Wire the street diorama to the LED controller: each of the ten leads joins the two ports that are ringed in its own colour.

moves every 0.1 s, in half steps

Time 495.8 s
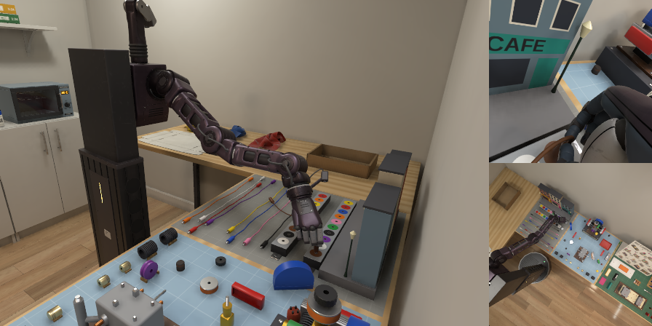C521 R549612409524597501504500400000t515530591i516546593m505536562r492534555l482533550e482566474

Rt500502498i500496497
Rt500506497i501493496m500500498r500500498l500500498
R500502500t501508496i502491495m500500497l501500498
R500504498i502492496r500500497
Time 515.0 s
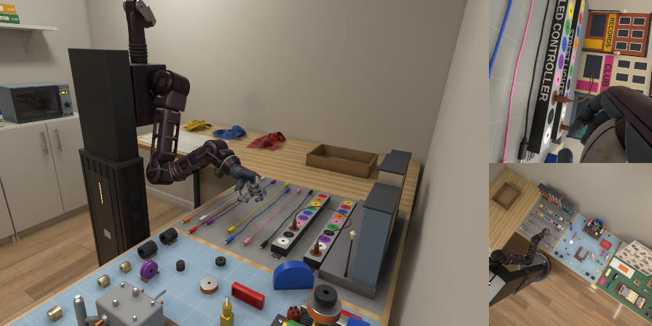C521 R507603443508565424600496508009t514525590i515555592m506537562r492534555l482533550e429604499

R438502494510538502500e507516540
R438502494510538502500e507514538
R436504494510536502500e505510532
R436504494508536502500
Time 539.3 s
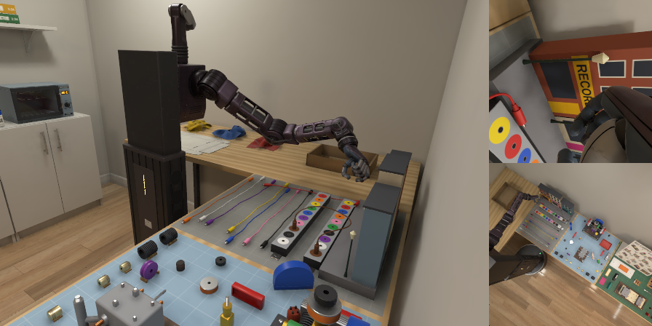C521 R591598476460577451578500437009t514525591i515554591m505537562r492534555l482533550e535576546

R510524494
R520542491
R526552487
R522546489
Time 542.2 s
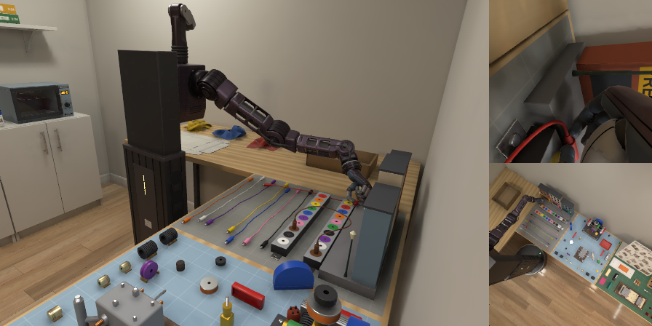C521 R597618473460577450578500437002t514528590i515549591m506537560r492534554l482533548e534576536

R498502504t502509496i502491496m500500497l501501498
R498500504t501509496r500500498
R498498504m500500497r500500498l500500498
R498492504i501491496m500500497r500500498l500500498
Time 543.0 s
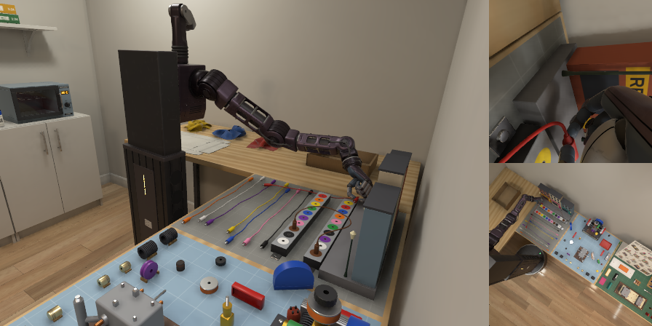C521 R597615473460577450578500438002t514528590i517548592m506537554r492534549l482533544e534576538

Rm500501499r500501499
Rr500501499
Rt501504498
hold
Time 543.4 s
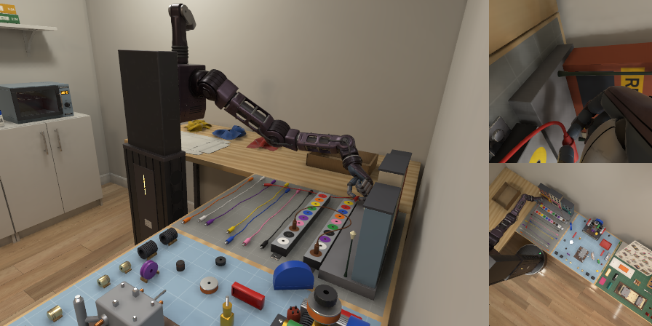C521 R597614473460577450578500438003t515528590i516548592m506538553r492535548l482534544e535576538

R498502500
R498508500
R498516502
R498522502
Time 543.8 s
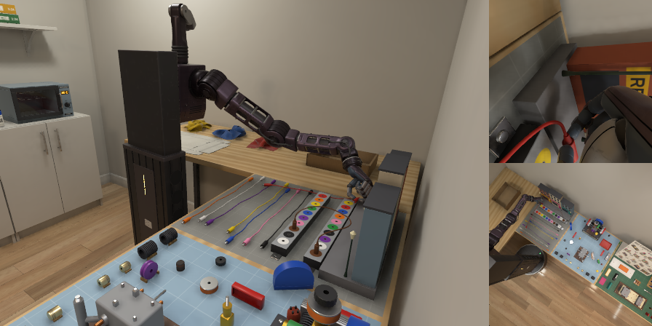C521 R597615473460577450578500437003t515528590i516548591m506538553r492535548l482534544e534576538

R498518502
R498510500
R498504500
hold
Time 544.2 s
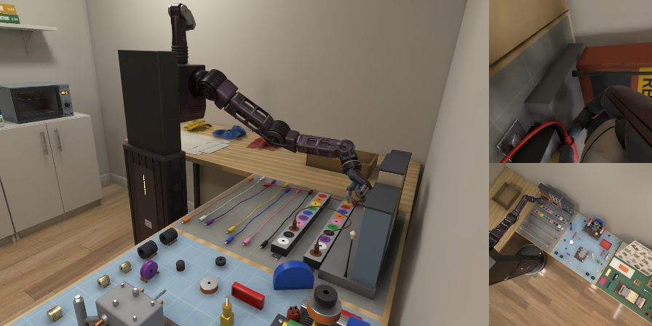C521 R597618473460577450578500438003t515528590i516548591m506538553r492535548l482534544e534576536

Rt501506498i501495498l500501499
Rt501507497i501494497
Rt501506498i501495498
Rt500502499i500498499l500499500
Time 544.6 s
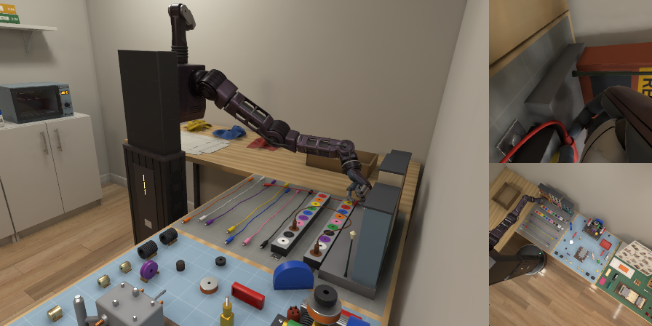C521 R597618473460577450578500438003t515528590i516548591m506538553r492535548l482535543e534576536

R498500502t500499500i500501500l500499501
R498494502t500496500i500503500
R498484504i500504500
R498470504
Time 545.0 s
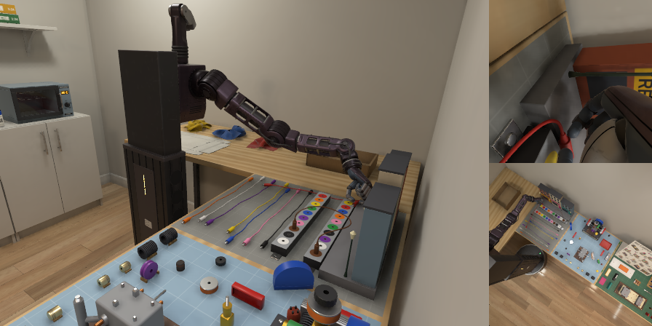C521 R597616473460577450578500438008t515524590i516551591m506538553r492535548l481534544e534576537

R500462506t500500501i499503500m500499504r500499503l501499502
R500468504m500499506l501498503
R500478504t500501500m500499506l501499504
R498488502m500500505r500498503
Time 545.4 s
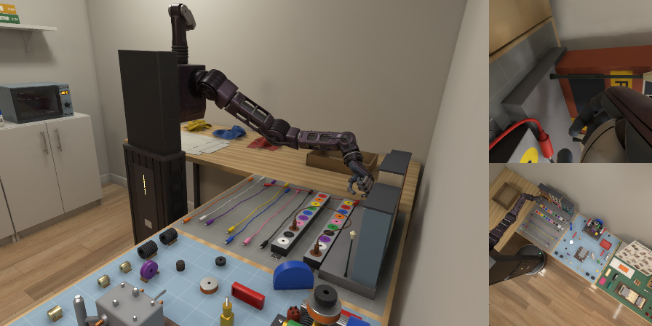C521 R597611474460577450578500438008t515524591i515554591m506537558r492534551l482533546e535575539

Rm500500504r500498503l500500502
hold
Rr500500502l500500502
hold
R498504502500502498500
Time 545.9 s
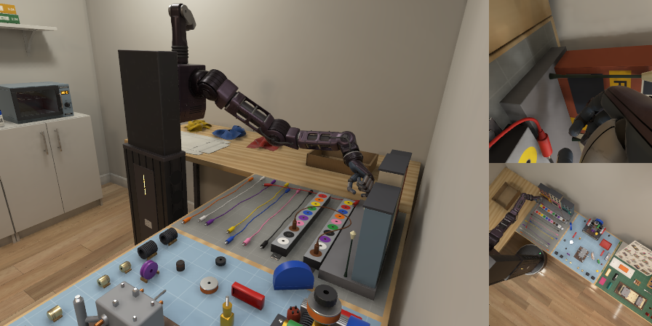C521 R597611474460577450578500437008t515525590i515554591m506537562r492533554l482533550e535575539

R496512502500504498500r500501501
R496522500500506500500
R494530500500508500500
R494528500
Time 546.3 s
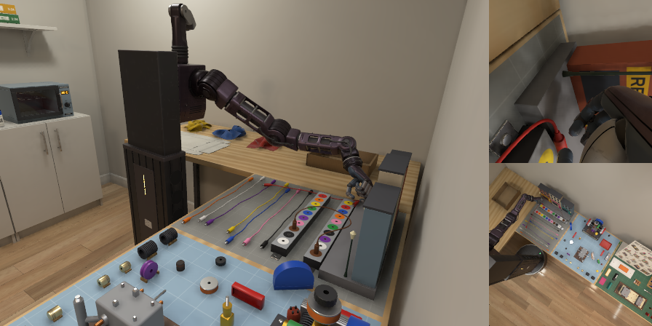C521 R597616474458577452575500434008t515525590i515554591m506537562r492534555l482533550e535575537

R496522502500502500500
R498514502
R498508502
Rt500500501i500501501
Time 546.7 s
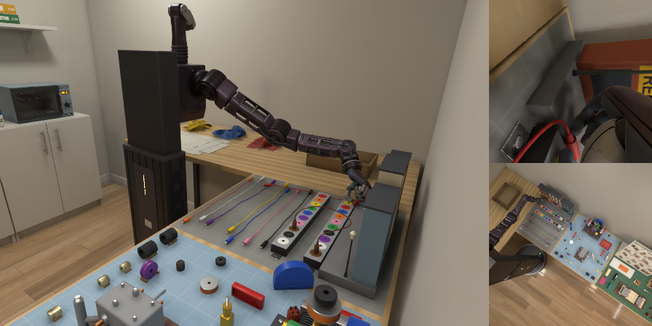C521 R596618474458577452575500434008t514525590i515554591m506537562r492534555l482533550e535574536

hold
hold
Rt501504501i501496501
hold
hold
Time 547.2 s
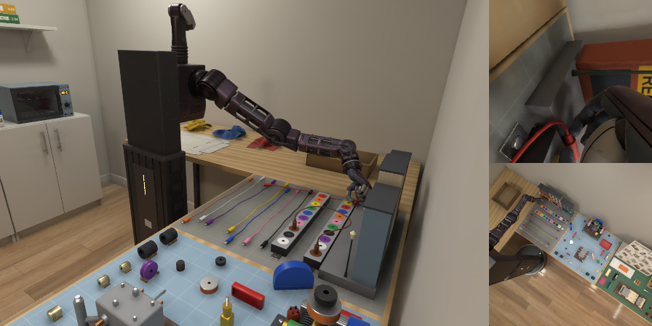C521 R597618474458577452575499434006t514527590i515553591m506537562r492534555l482533550e535574535

Ri500495500
Ri500495500
Rt501501499i500497499
Rt501505497i501495497m500500497r500500498l500500498
Rt502509495i502492495
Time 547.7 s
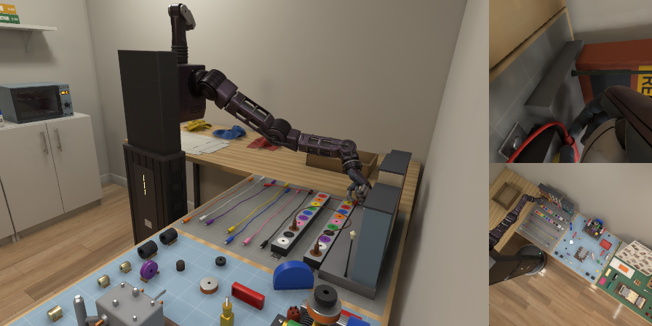C521 R597618474458577452575499434002t514529590i515549591m506537562r492534555l482533550e535574535

Rr500500497l501500498
R498502504t502509496i502491496m500500497l501500498
R498502504t501509496r500500498
R498500504m500500497r500500498l500500498
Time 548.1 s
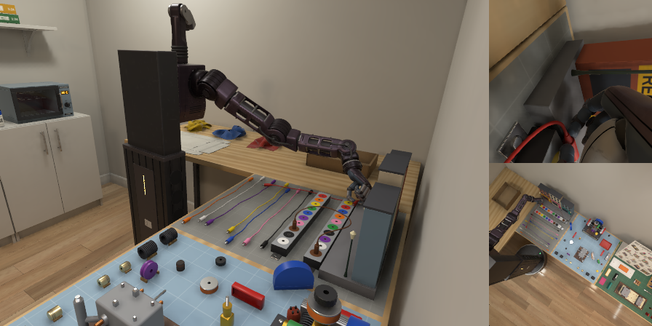C521 R597618474458577452575500434002t515529590i516549591m506537558r492534552l483533547e535574535

R498496504m500500497r500500498l500500498
R498490504
R496482502t501508496i500492496m500500498r500500498l500500498
R496474502t501505498i499495498m500500498
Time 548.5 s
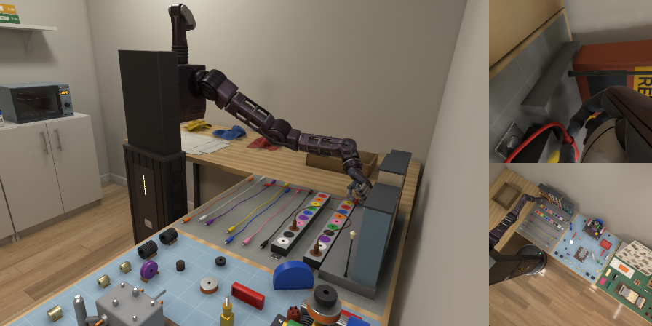C521 R597617474458577452575500434002t514529590i517549591m506537555r492533550l482533545e535574537

R496476502t501503498i499496498m500501498r499501498l500501499
Rm500501499
Rt501504498
Rr500501500l500501499
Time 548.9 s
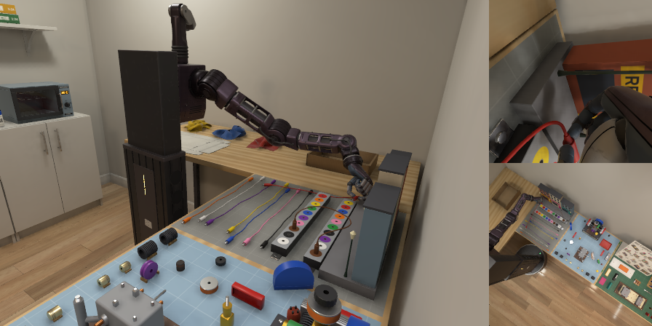C521 R596614474458577452575500434003t515528590i515549591m506538553r491534548l482534544e535575538

hold
R498500500
R498504500
R498512502
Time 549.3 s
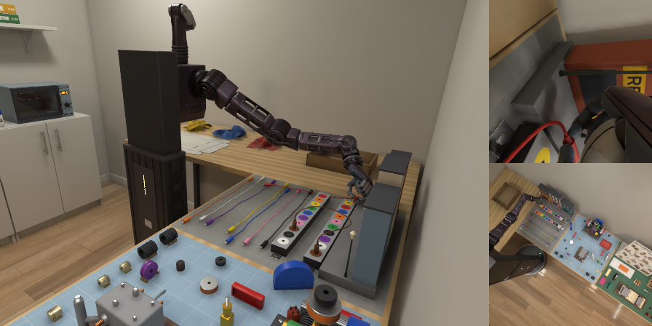C521 R597614474458577452575500434003t515528590i515549591m506538553r492535548l482535543e535574537

R498518502
R498520502
R498514502
R498508502
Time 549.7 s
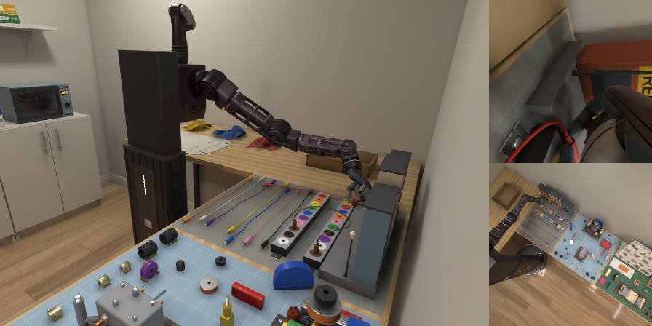C521 R597618474458577452575500434003t515528590i515549591m506538553r492535548l482535543e535574536

hold
Rt500505498i501495498r500501499
Rt500506498i501494497
Rt500507497
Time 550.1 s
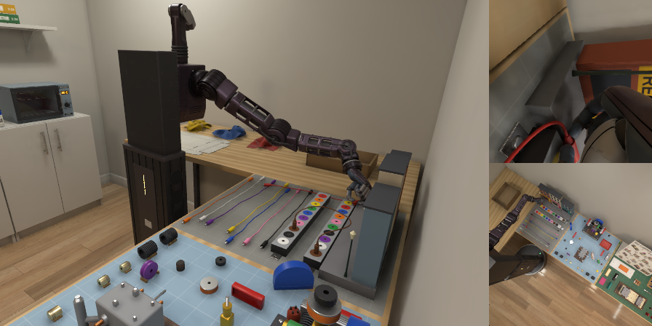C521 R597618474458577452575500434003t514528590i515549591m506538553r492536547l482535543e535574535

Rt501504499i501497499
Rt501500500i500500501r500499501
R498496502t501498500i500502500
R498490502t500496500i499504500
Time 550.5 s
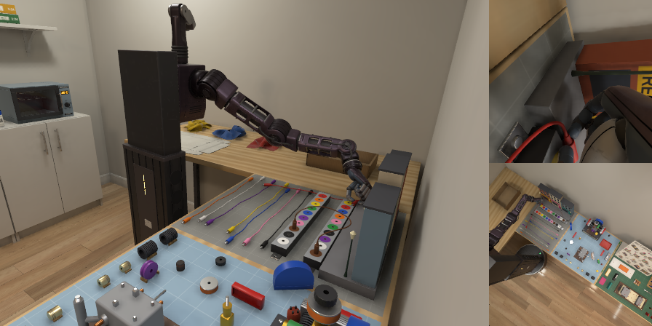C521 R597618474458577452575500434005t515527590i515550592m506538553r492535548l482535543e535574536

R498480502
R498466504t500499500i500503500m500500501r500500501l500500501e508492514
R500462504i500502500m500499505r500499502l501498502
R500470502m500500505r500499505l500498504
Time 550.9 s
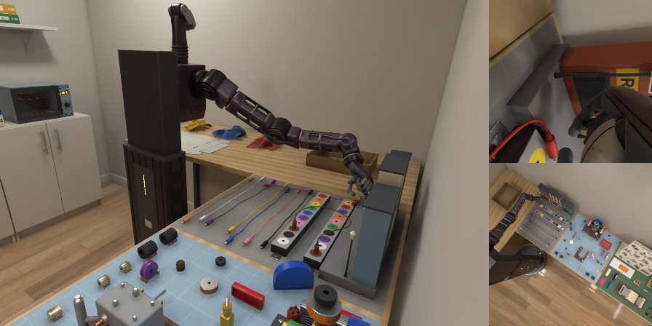C521 R597612475458577452575500434008t515525590i515554591m506537556r492534549l482534544e536573538

R498482500t500499500m500500505l500499503
Rm500500505l500500502
Rr500500502l500500501
Rr500500502l500500501
Rl500500501
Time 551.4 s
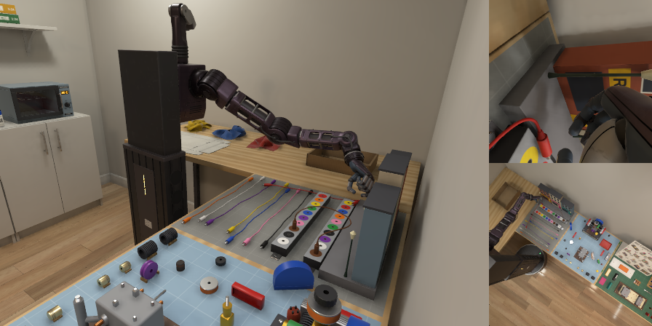C521 R597611474458577452575500434009t515524590i515554591m506537562r492534554l482533547e536573539

R498502500l500500501
R496508500500502500500r500500501l500500501
R496516502500506500500l501500502
R494526502500508500500
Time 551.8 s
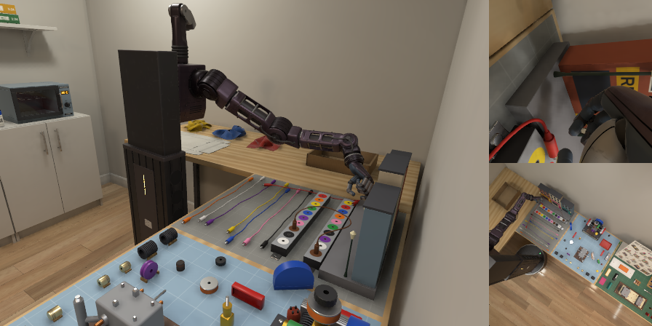C521 R597613474456577454573500432009t515524590i515554591m506537562r492534555l482533549e537573538

R494530502500508500500
R496526502
R496518502
R496512502
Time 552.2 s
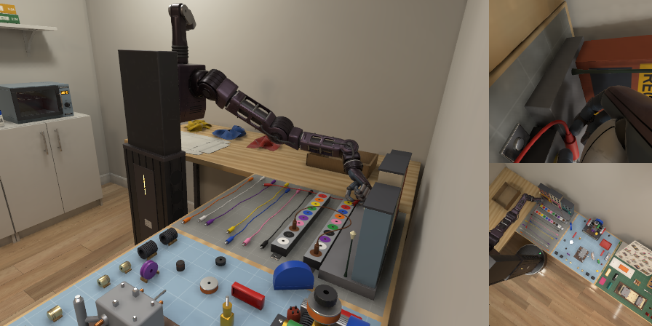C521 R596618474455577455571500430009t514524590i515554591m506537562r492534556l483533550e537571535

R498506502
Rt500500501i500500501
hold
hold
Rt500504501i500496501
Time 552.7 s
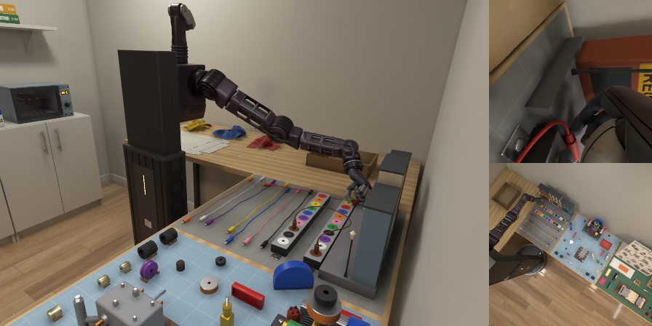C521 R596618474455577455571500430008t514525590i515554591m506537562r492534556l483533550e537571534

hold
Rt501504500
Ri501495500
hold
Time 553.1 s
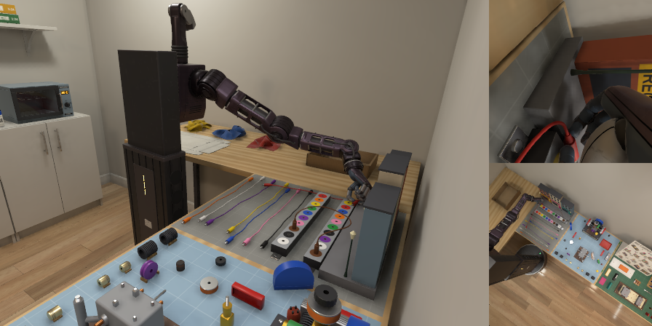C521 R597618474455577455571500430003t514528590i515550591m506537562r492534556l483533550e537571534

Rt501498500i500499500
Rt501502498i501496498m500500499r500500499l500500499
Rt501507496i501493496m500500497r500500497l500500498
R496504504t502508496i502492496
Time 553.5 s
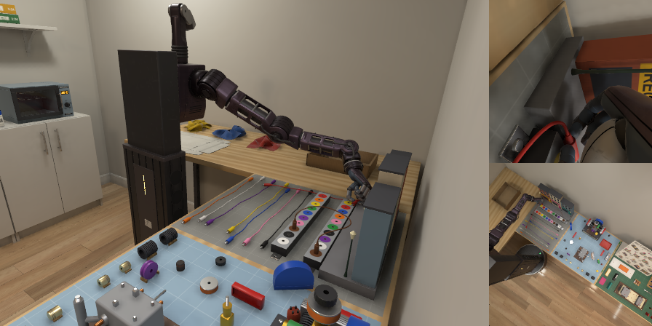C521 R596618474455577455571500430002t514528589i515549590m506537560r492534554l482533548e537571534

R496502504t501509497i501491497m500500497l500500498
R496500504m500500497r500500498l500500498
R496498504t501509496r500500498
R496494502i502491496m500500497r500500498l501501498
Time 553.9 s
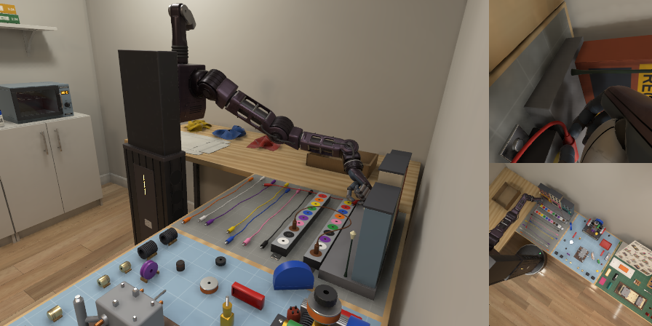C521 R596618474455577455571500430002t514529590i515549591m506537557r492534552l482533546e537571535

R496488502
R496480502t501506497i501494497m500500498r500500498l500500498
R496476502t501503498i500497498m500500498r500500498l500500498
R498478502m500501498
